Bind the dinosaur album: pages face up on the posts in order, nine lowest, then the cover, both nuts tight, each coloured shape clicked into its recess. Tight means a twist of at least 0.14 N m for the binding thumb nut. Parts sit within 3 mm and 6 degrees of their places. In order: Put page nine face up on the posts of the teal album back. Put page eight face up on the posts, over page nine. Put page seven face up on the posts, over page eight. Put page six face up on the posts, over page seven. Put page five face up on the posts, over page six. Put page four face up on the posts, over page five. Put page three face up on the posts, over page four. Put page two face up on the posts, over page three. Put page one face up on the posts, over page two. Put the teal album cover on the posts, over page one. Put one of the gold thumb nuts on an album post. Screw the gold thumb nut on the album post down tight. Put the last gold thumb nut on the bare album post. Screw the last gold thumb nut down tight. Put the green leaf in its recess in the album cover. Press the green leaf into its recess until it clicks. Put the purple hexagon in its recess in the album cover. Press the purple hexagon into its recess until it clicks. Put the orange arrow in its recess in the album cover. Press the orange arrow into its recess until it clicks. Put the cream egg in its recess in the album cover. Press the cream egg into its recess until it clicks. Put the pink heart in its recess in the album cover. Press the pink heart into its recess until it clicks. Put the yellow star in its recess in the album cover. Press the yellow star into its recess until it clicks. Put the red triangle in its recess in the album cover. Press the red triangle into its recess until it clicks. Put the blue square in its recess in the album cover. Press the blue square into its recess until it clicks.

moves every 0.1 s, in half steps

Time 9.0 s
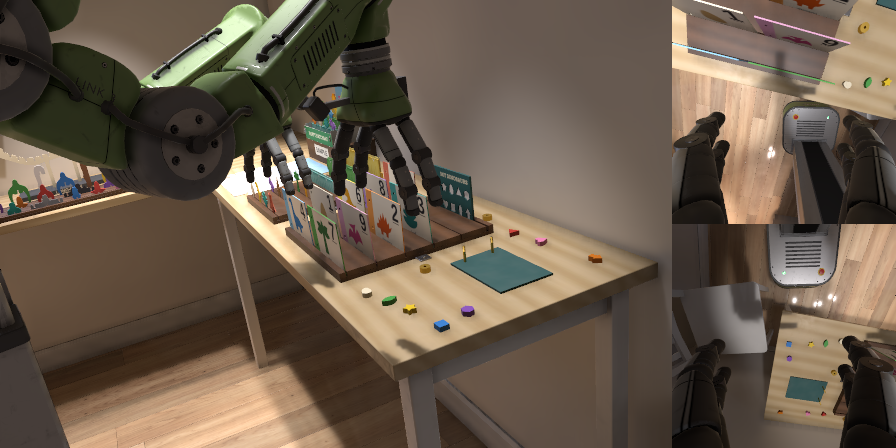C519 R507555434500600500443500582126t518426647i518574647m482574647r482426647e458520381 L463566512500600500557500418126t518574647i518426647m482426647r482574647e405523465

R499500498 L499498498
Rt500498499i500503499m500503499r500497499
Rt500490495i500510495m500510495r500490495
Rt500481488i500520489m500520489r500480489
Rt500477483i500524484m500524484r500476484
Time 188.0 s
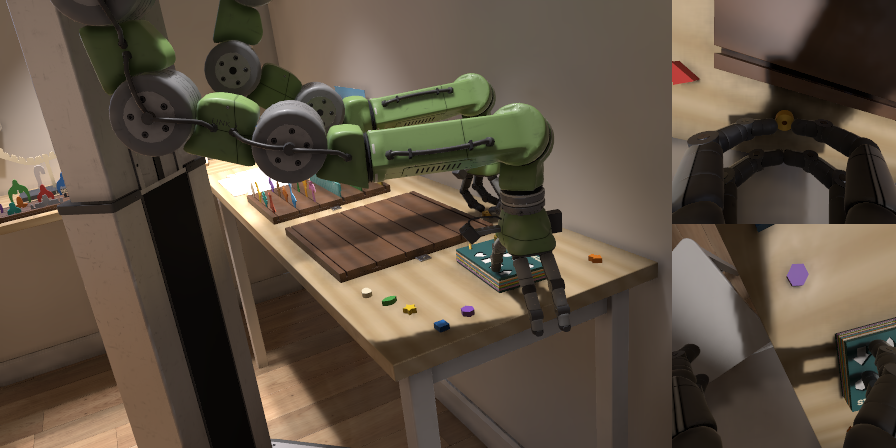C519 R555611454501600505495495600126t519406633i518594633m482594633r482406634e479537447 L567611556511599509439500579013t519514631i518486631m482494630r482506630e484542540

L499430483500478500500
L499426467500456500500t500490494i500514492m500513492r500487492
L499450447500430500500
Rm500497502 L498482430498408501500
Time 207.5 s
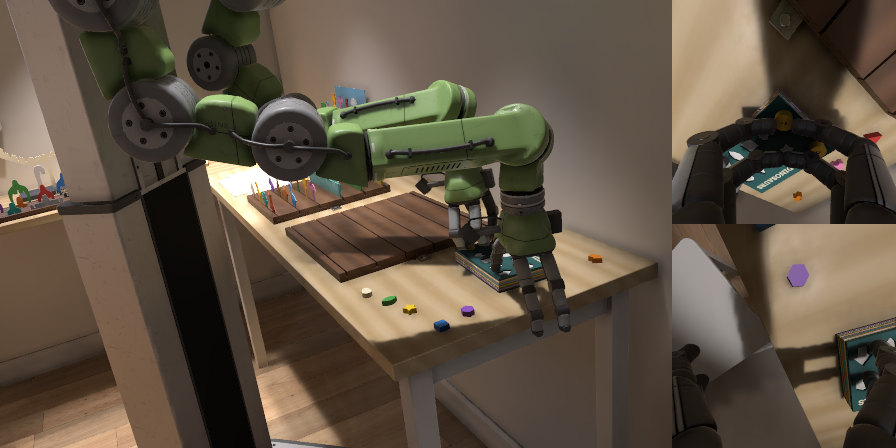C519 R555611454501600505495495600126t519406633i518595633m482595633r482406634e479536447 L548607501512599492557500582013t519514631i518485632m482494628r482506628e469545536

L486502488500618500500t500493496
Ri500489507m500493505 L481502492500618500500m500503498
L481502495500620500500i500513493r500497498
Rm500492505 L480502501501618502500
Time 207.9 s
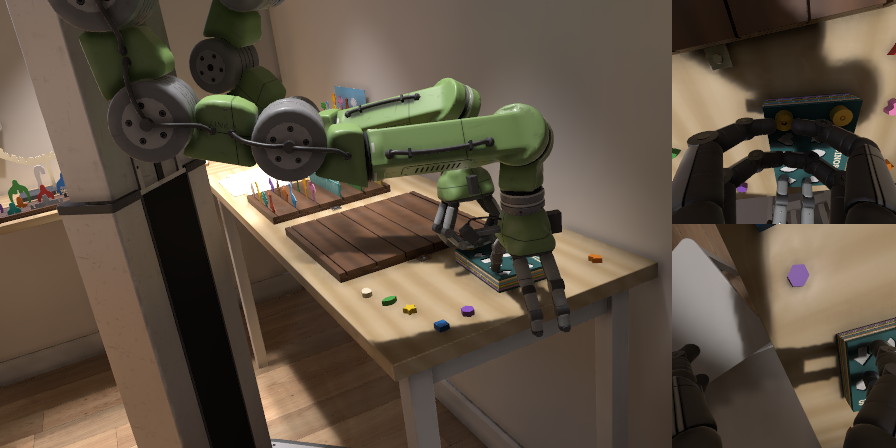C519 R555611454501600505495495600126t519406633i518595633m482595633r482406634e479536447 L544607499502599486600499508013t519514631i518485632m482494628r482506628e471547535

L480502503501618502500
L483502508498620501500
L483502511498612501500
Ri500488507 L491502507501570502500
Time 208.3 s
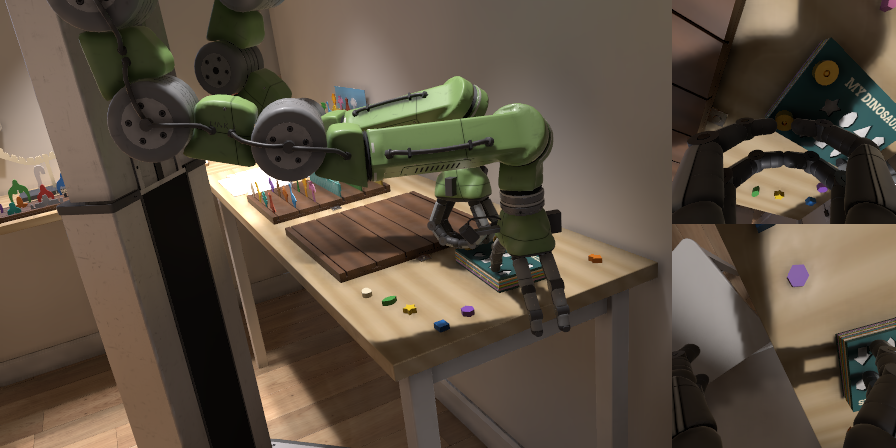C519 R555611454501600505495495600126t519406633i518595633m482595633r482406634e479536447 L540607500491599489574499433013t519514631i518485632m482494627r482506628e474548534

Rm500491505 L497502505501526502500
hold
hold
Ri500489507m500492505 Lt500494497i500510494
L501502502500496500500t500498499i500504498m500501499r500499499
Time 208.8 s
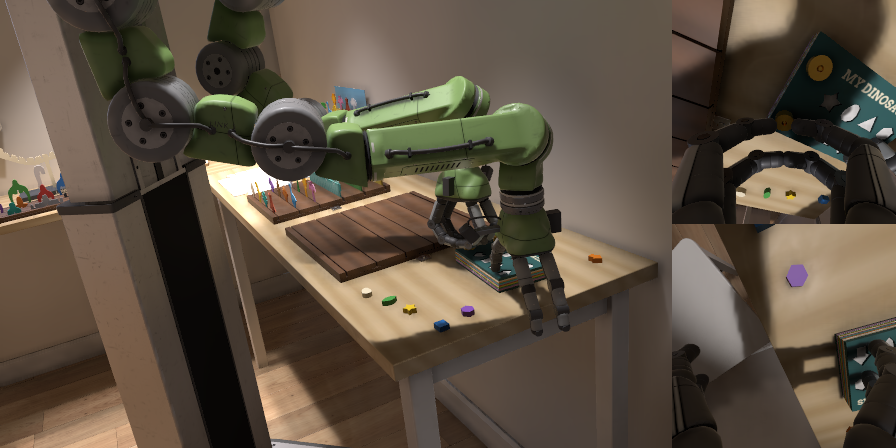C519 R555611454501600505495495600126t519406633i518594633m482594634r482406634e479536447 L540607500491599490571499429013t519514631i518485632m482494627r482507628e474548534

L501502502500494500500t500501500i500499500m500499500r500501500
L501502502501488502500t500502500
L503500498501464502500t500503500i500497500m500498500r500502500
Rm500492505 L508498494500436500500t500503500i500497500m500497500r500503500
